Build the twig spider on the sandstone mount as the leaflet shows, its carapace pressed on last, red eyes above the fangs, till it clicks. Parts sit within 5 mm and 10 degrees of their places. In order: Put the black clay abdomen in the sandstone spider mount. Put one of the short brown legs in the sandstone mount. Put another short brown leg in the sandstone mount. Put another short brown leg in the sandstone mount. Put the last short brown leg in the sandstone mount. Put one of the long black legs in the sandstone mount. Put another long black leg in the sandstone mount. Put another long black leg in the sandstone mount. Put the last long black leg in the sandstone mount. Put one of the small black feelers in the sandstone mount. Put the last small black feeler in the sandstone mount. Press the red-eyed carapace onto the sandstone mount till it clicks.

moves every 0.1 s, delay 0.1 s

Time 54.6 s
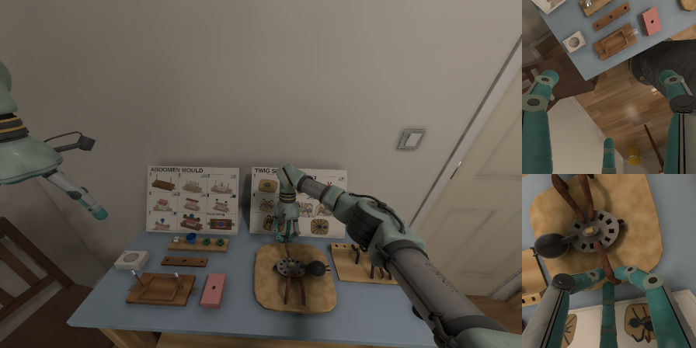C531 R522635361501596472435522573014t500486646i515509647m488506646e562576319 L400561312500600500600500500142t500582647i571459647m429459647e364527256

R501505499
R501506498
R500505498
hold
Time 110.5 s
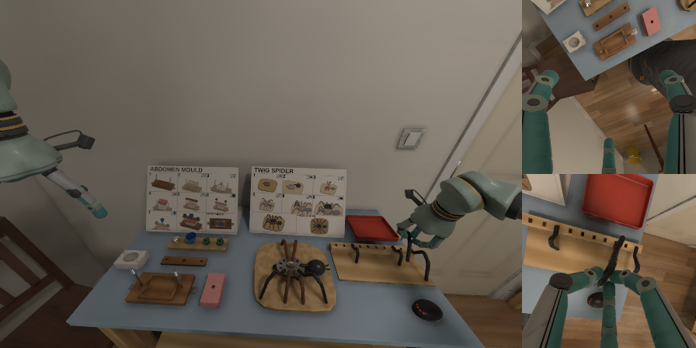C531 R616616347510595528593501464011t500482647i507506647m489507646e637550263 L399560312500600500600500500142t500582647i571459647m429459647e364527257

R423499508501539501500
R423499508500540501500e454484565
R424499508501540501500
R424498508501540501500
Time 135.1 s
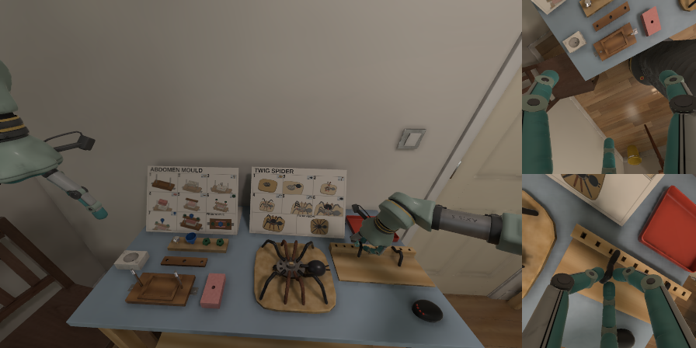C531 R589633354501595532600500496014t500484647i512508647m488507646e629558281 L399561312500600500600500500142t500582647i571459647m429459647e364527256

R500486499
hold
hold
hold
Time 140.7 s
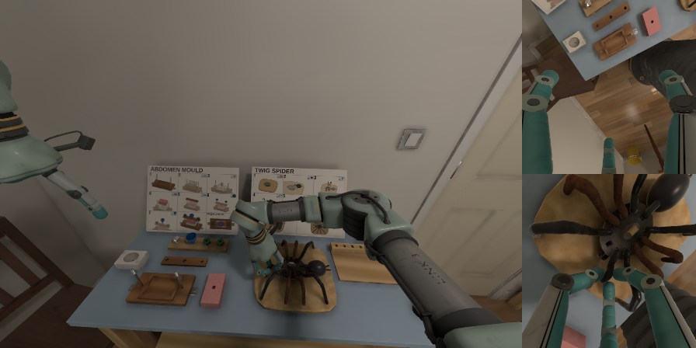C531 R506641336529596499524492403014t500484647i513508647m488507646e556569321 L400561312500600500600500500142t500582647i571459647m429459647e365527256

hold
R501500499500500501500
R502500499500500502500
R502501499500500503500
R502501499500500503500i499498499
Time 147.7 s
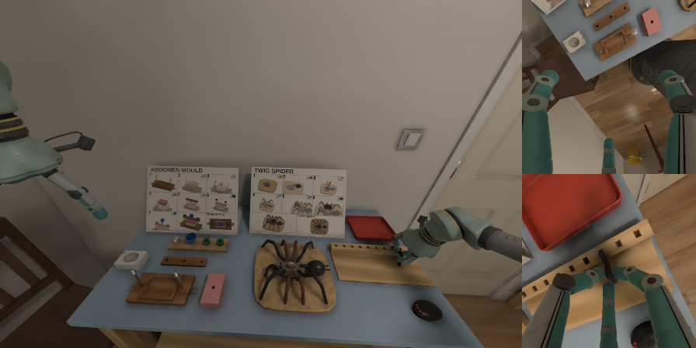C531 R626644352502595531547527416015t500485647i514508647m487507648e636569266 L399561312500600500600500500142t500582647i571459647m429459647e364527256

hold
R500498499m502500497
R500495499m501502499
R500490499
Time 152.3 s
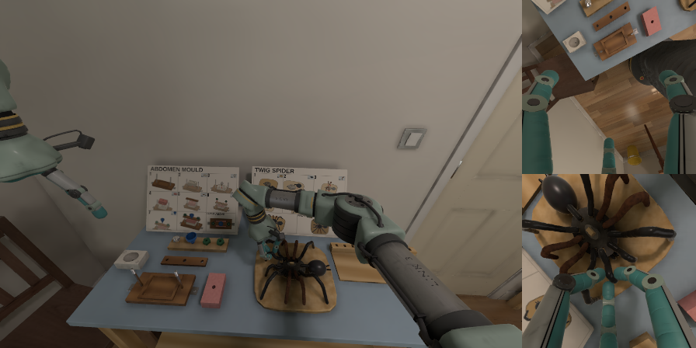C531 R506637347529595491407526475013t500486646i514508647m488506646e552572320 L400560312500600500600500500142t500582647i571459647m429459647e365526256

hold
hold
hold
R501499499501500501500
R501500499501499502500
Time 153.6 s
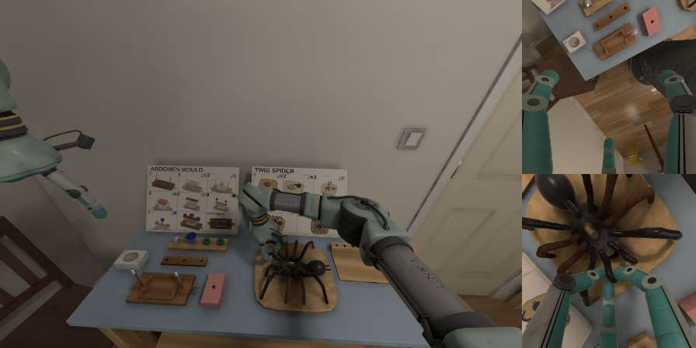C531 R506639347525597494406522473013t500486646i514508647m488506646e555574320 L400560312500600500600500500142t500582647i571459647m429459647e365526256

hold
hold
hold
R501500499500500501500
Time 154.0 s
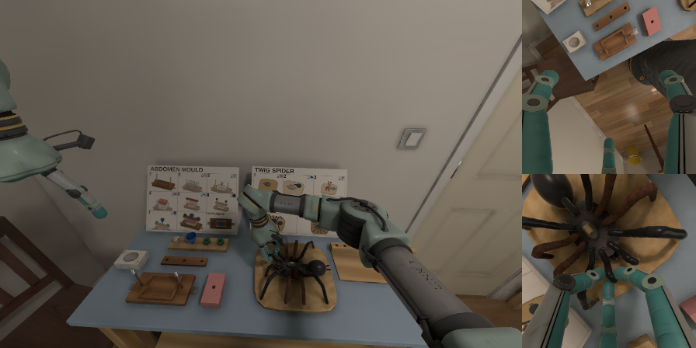C531 R506640347525597494406522473013t500486646i514508647m488506646e555575320 L400560312500600500600500500142t500582647i571459647m429459647e365526256

R501502499
R501503499
R501503498i497498499m501501500
Rt500501500i499499500
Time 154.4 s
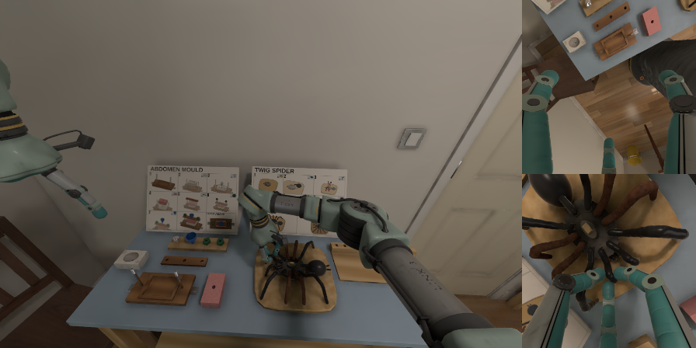C531 R506641347524597493406522473013t500486646i514508647m488506646e555576320 L400560312500600500600500500142t500582647i571459647m429459647e365526256

Rt500499500i501501500m499501500
R501500499t500498500i502501500m498501500
Rt500496500i502502500m496502500
Rt500495500i503502500m495502500
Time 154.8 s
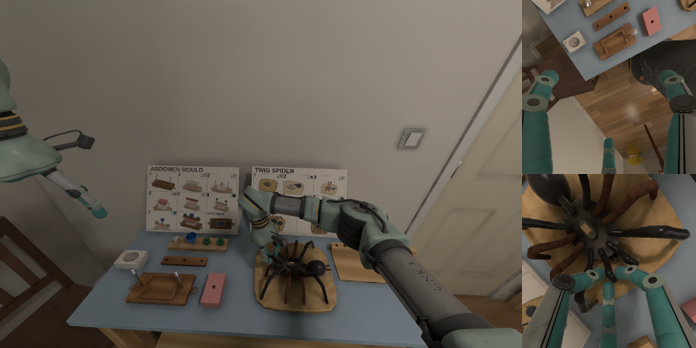C531 R506642347524597493406522473015t500485647i516509647m488506646e555576320 L400560312500600500600500500142t500582647i571459647m429459647e365526256

Rt500492500i506504499m492505500
Rt500493500
Ri503502500
hold
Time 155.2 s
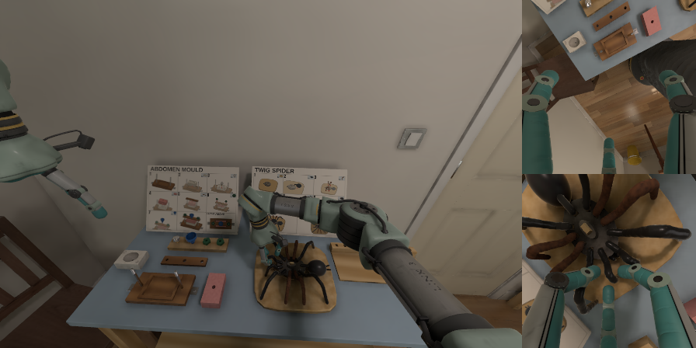C531 R506642347524597493406522473030t500477647i520512646m481510646e555576320 L400560312500600500600500500142t500582647i571459647m429459647e365526256

hold
R501497500
R502494500500499500500
R506484499500495501500
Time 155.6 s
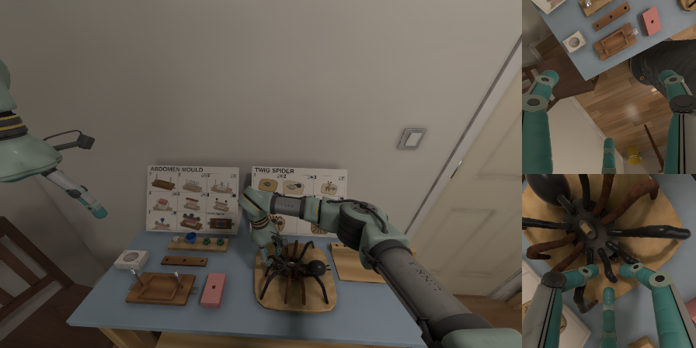C531 R506642347524597493406522473033t500475647i522513647m479512646e555576320 L400560312500600500600500500142t500582647i571459647m429459647e365526256

R512474496500489501500
R525473491501478502500
R538478487501466502500t500496500i504502500m496503501
R550488483500455503500t500488500i511506500m489507501
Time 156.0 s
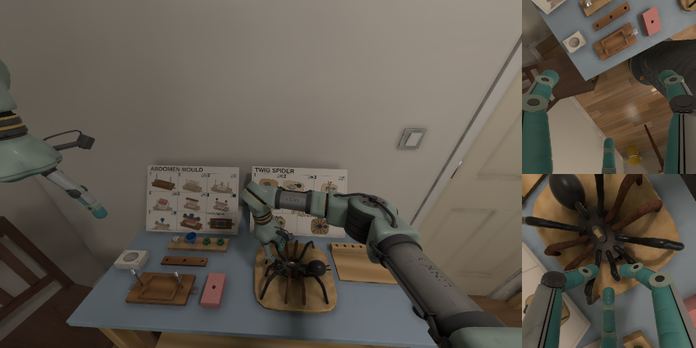C531 R510635347524597497410521462033t500475647i522513647m479512646e561571320 L400560312500600500600500500142t500582647i571459647m429459647e365526256

R556494481499449503500t500483500i515509500m485509501
R559498480498446503500m488507500
R559498480498445503500
R559498480497445502500
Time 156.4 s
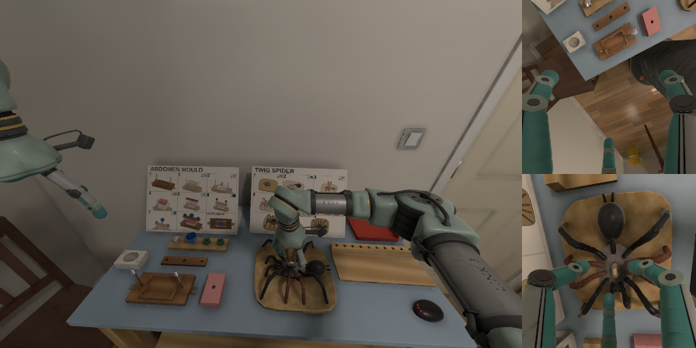C531 R528632342518598509445518418064t500459647i534520647m466520647e584566315 L400560312500600500600500500142t500582647i571459647m429459647e365526256

R559498480497444502500t500499500
R560499480497444502500
R560499481497444502500
R560499481496445501500
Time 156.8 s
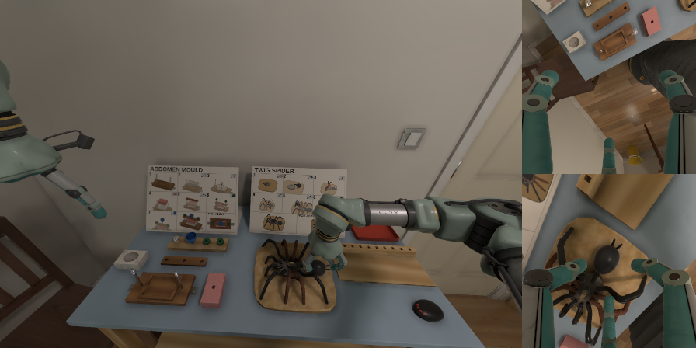C531 R548632335507599515509514401069t500457647i537522647m463521647e609562302 L399560312500600500600500500142t500582647i571459647m429459647e364526256

R559499482496445500500
R558499482497445499500
R556499482497446499500
R556499482497446498500
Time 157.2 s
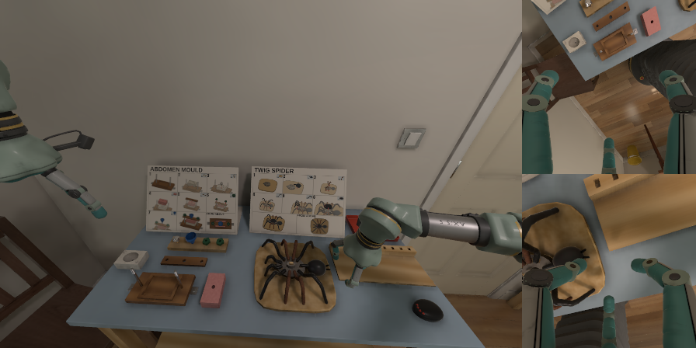C531 R568632329497599512568511427070t500457647i537522647m463521647e627559283 L399560312500600500600500500142t500582647i571459647m429459647e364526256

R555499483497446498500
R555499483498446498500
R555499483498447497500
R556499482499446497500
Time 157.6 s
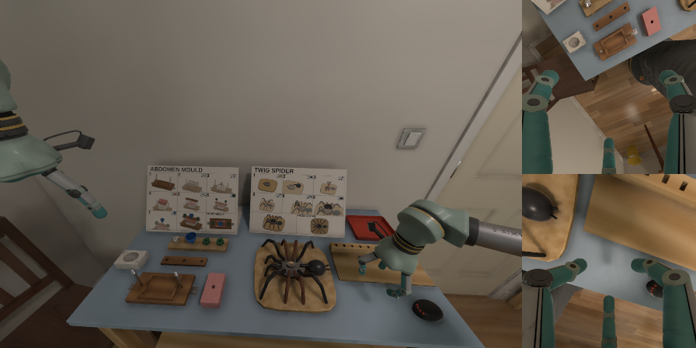C531 R588632324493600505598508483070t500457647i537522647m463521647e636557268 L399560312500600500600500500142t500582647i571459647m429459647e364526256

R557499482499445496500
R557499481500444496500
R556499482500444496500
R551503483501449496500
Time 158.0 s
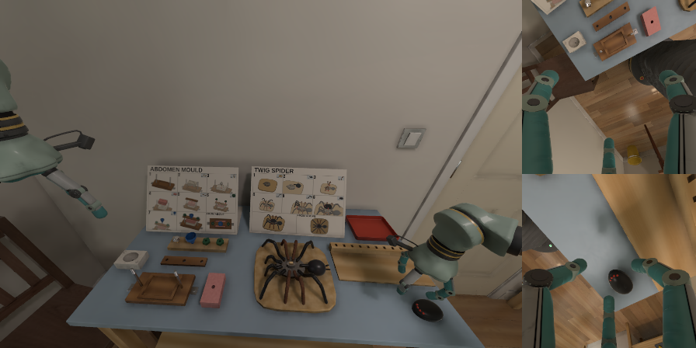C531 R608632318495600500588504547070t500457647i537522647m463521647e641558255 L399560312500600500600500500142t500582647i571459647m429459647e364526256

R544509485501456497500
R531521489501468498500e501504490
R519533494500481498500e500502502
R508535497500491499500
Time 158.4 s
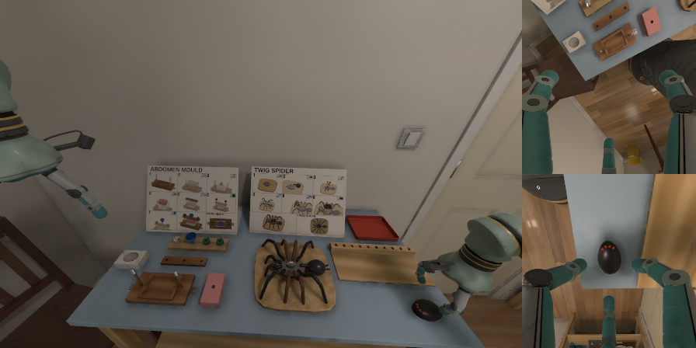C531 R624636313499600500551501586070t500457647i537522647m463521647e643560247 L399560312500600500600500500142t500582647i571459647m429459647e364526257

R502530498
R499518499
hold
hold
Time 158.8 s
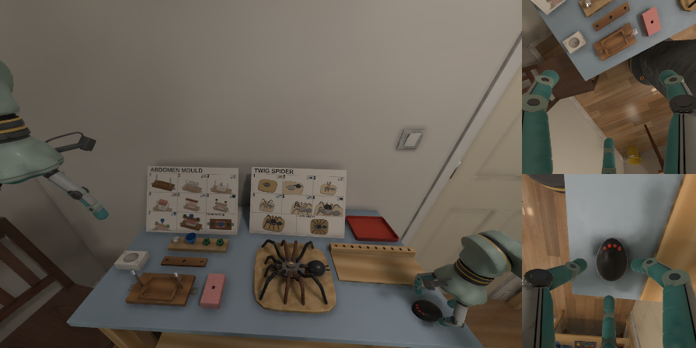C531 R626647312499600500544501590070t500457647i537522647m463521647e642562249 L399561312500600500600500500142t500582647i571459647m429459647e364527256

hold
hold
hold
hold
hold
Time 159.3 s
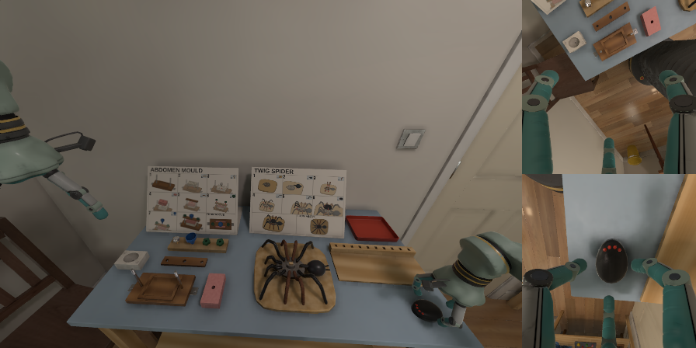C531 R626648312499600500544500590070t500457647i537522647m463521647e642562249 L399561312500600500600500500142t500582647i571459647m429459647e364527256

R499498499
hold
hold
R499499499
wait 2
R500504501
R501510503500501499500
R501515503
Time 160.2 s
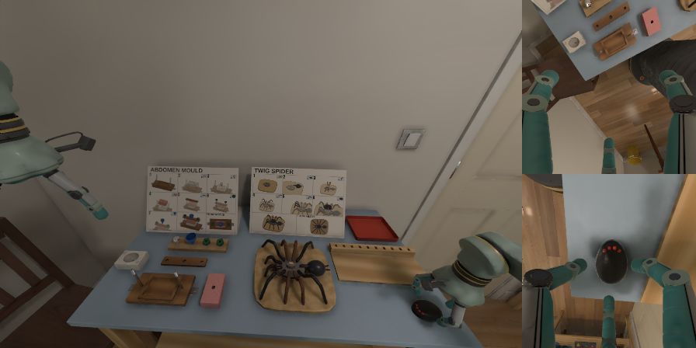C531 R626648312499600500544500590070t500457647i537522647m463521647e642562249 L399561312500600500600500500142t500582647i571459647m429459647e364527257

R501517502
R500515500
R500511499
R499506499
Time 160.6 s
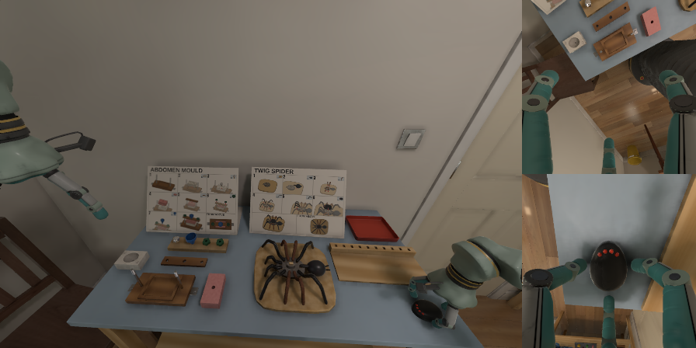C531 R626654313500600500545500590070t500457647i537522647m463521647e642563253 L399561312500600500600500500142t500582647i571459647m429459647e364527256

hold
hold
R500499499
Rt500505500i496497500m505497500
hold
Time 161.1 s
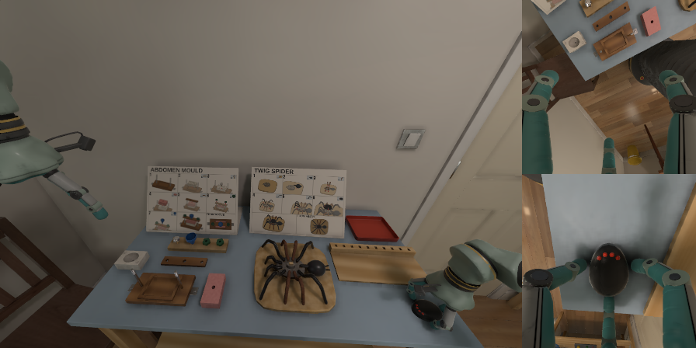C531 R626656313500600500545500590069t500457647i537522647m463521647e641563253 L399561312500600500600500500142t500582647i571459647m429459647e364527256

Rt500505500i496497500
Rt500505500i495497500m505497500
Rt500501500i495497500m501500500
Rt500503499i495497499m505497499
Rt500510497i488493496m513492496
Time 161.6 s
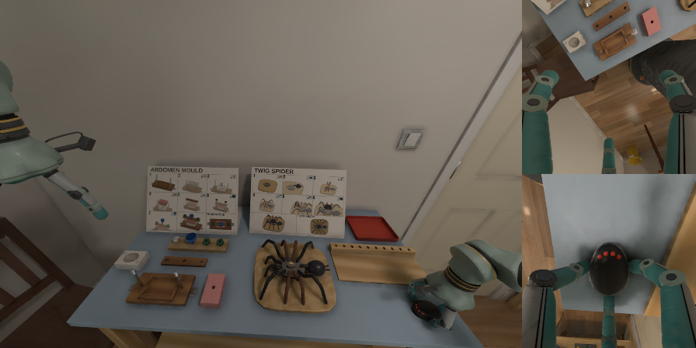C531 R626656313500600500545500590059t500462647i533519647m468519647e641563253 L399561312500600500600500500142t500582647i571459647m429459647e364527256

Rt500517495i480488493m521488492
R500497499t500518495i479488492m522488492
R500495499m521488492
R499491499m520488492
R499487499i479487492
R499479499
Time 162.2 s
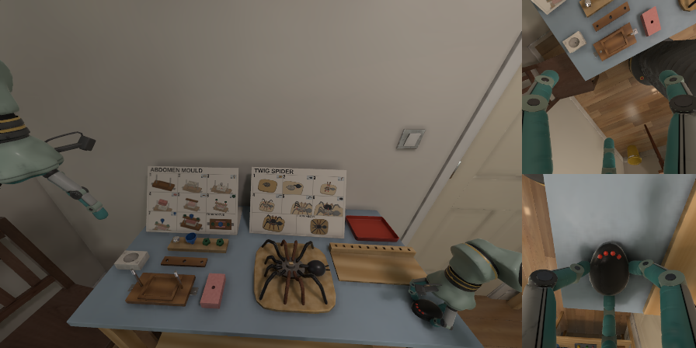C531 R626655313500600500545500590056t500464646i532519646m470518646e641563253 L399561312500600500600500500142t500582647i571459647m429459647e364527256

R500470499
R500466499
R500469499
R499478499
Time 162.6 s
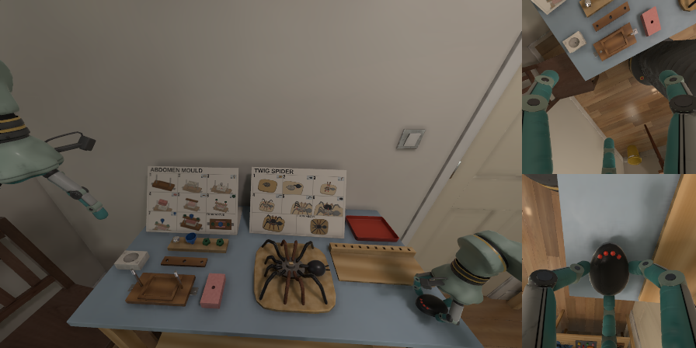C531 R626647313500600500544500590056t500464646i532519646m469518646e642562249 L399561312500600500600500500142t500582647i571459647m429459647e364527256

R499488499
hold
hold
hold
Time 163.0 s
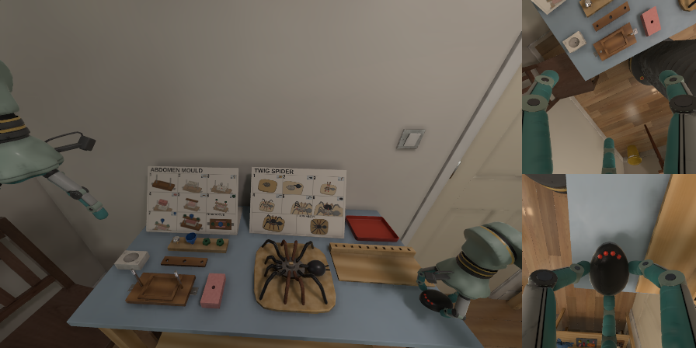C531 R626641313500600500545500590056t500464646i532519646m469518646e643561248 L399561312500600500600500500142t500582647i571459647m429459647e364527256

R492497502
R482495504
R463493510500501500500
R447491514e491490533
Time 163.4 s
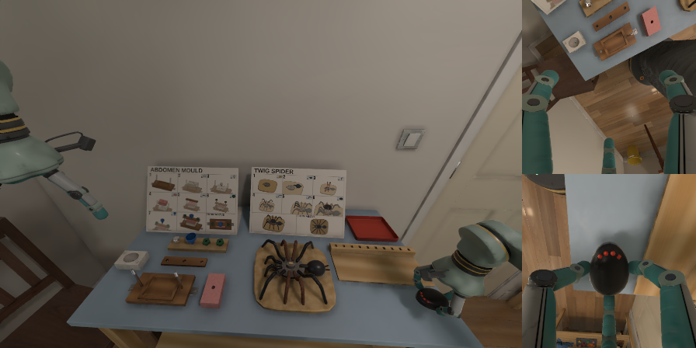C531 R623641314500600500545500590056t500464646i532519646m469518646e642561249 L399561312500600500600500500142t500582647i571459647m429459647e364527257

R433489518500502500500e486488546
R427487520i480486492e482486551
R423487520500502501500e475488558
R422487520500502501500
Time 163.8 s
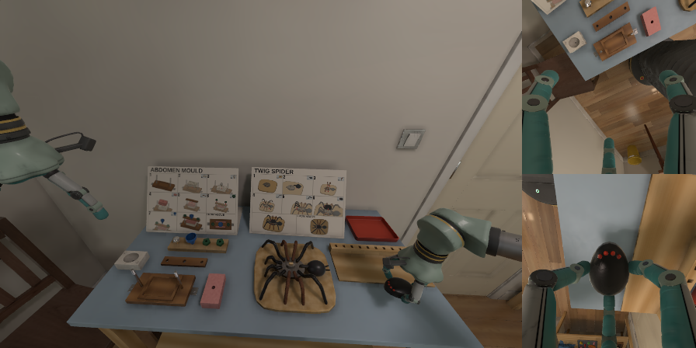C531 R600637321501600500546500589056t500464646i532519646m470518646e638557263 L399561312500600500600500500142t500582647i571459647m429459647e364527256

R422487520500503501500
R423487520
R423487520500502501500
R423487521501502501500
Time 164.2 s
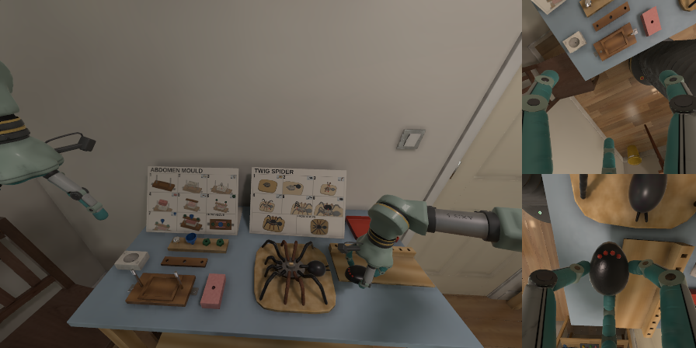C531 R572633328500600499549500587056t500464646i532518646m470518646e627554283 L399561312500600500600500500142t500582647i571459647m429459647e364527256

R423488521501502500500m519487493
R424488521501502500500
R427489519500502501500
R433493517500502501500
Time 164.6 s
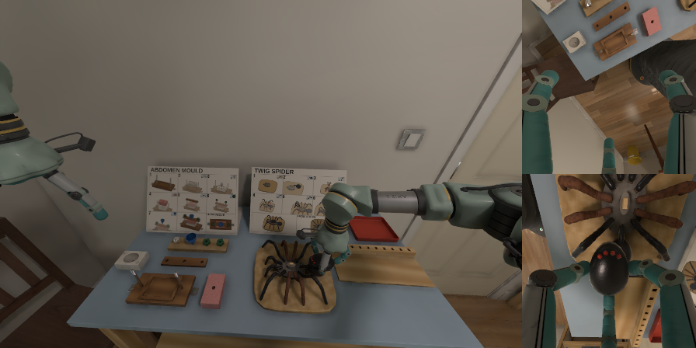C531 R545629336501600500551500586056t500464646i532518646m470518646e608552302 L399561312500600500600500500142t500582647i571459647m429459647e364527256

R448506513
R464519509
R482526505501501501500
R494523501
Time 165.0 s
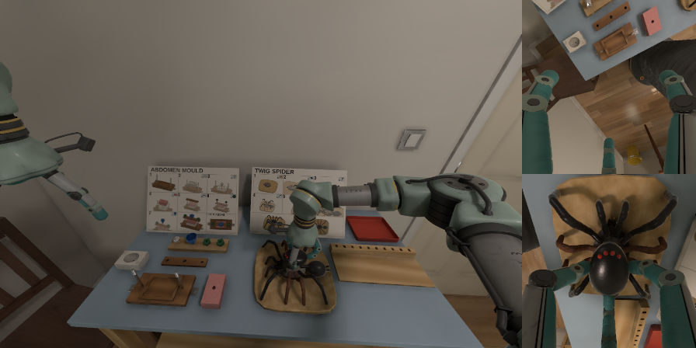C531 R528633340500600499553500585056t500464646i532518646m469518646e591554313 L399561312500600500600500500142t500582647i571459647m429459647e365527256

R500514499
hold
R501501499
hold
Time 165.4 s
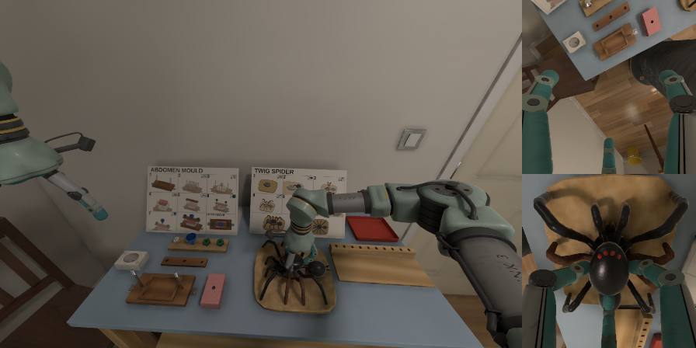C531 R526638340499600500553500585056t500463646i532518646m469518646e589558314 L399561312500600500600500500142t500582647i571459647m429459647e364527256

hold
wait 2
R502498499
R503499499
hold
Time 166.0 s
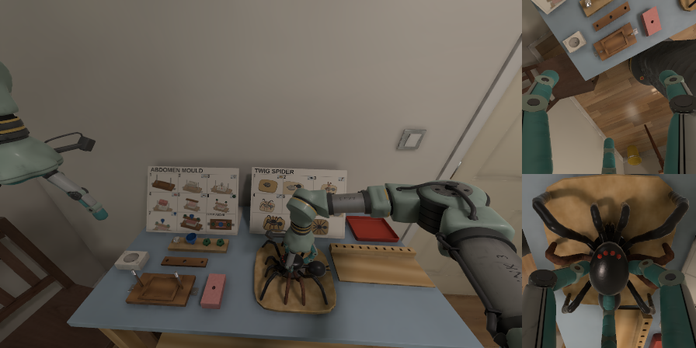C531 R527638340499600500553500585056t500463646i532518646m469518646e589558314 L399561312500600500600500500142t500582647i571459647m429459647e364527256

hold
hold
R501500499
R501502500
R501503500500499500500
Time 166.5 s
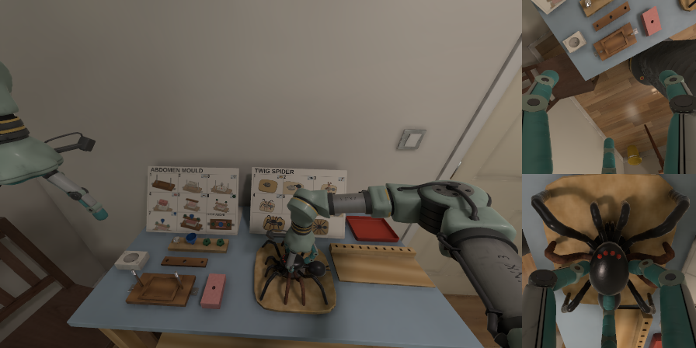C531 R527638340499600500553500585056t500463646i532518646m469518646e590559313 L399561312500600500600500500142t500582647i571459647m429459647e364527256

R501503500
R501504499
R501505499
R501506499
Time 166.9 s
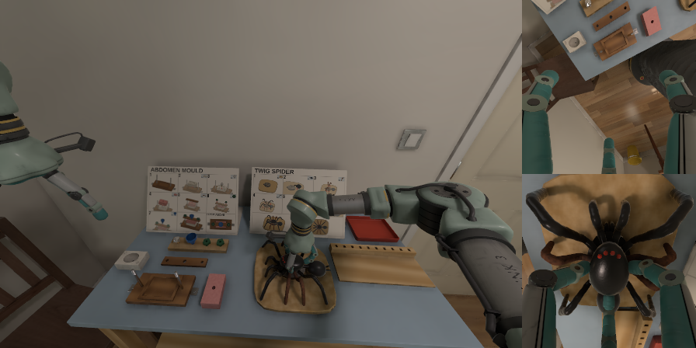C531 R527640341500600500552500585056t500463646i532518646m469518646e589559314 L399561312500600500600500500142t500582647i571459647m429459647e364527256

R501505499
hold
hold
hold
